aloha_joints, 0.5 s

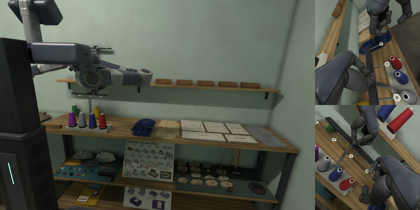R joints 43 89 -69 137 63 -96 75, 363 -97 295, 8 2 -100, 97 23 8, 20, tips 17 23 106, 17 71 107, 6 43 74, -10 40 66, -22 39 60. L joints 33 87 -76 93 98 -68 -16, 467 10 284, -1 -2 -100, -26 96 -1, 0, tips 27 -41 119, 18 -47 124, 6 -53 123, -10 -41 58, -22 -41 53. Torso joints 614. Base. Camera -632 -634 522, 96 12 -27, 14 -99 3
[0.578, 1.524, -1.326, 1.629, 1.718, -1.180, -0.273, 0.00, 0.027, -0.041, 0.119, 0.018, -0.047, 0.124, 0.006, -0.053, 0.123, -0.010, -0.041, 0.058, -0.022, -0.041, 0.053, 0.748, 1.552, -1.208, 2.391, 1.104, -1.682, 1.302, 0.21, 0.017, 0.023, 0.106, 0.017, 0.071, 0.107, 0.006, 0.043, 0.074, -0.010, 0.040, 0.066, -0.022, 0.039, 0.060, 0.614, 0.000, 0.000, 0.000]

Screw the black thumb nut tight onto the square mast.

[0.579, 1.525, -1.326, 1.622, 1.719, -1.183, -0.278, 0.42, 0.012, -0.017, 0.124, 0.021, -0.074, 0.128, 0.006, -0.070, 0.125, -0.010, -0.040, 0.064, -0.021, -0.039, 0.058, 0.745, 1.552, -1.211, 2.386, 1.102, -1.681, 1.300, 0.21, 0.017, 0.022, 0.107, 0.017, 0.071, 0.107, 0.006, 0.043, 0.074, -0.010, 0.040, 0.065, -0.021, 0.039, 0.060, 0.614, 0.000, 0.000, 0.000]
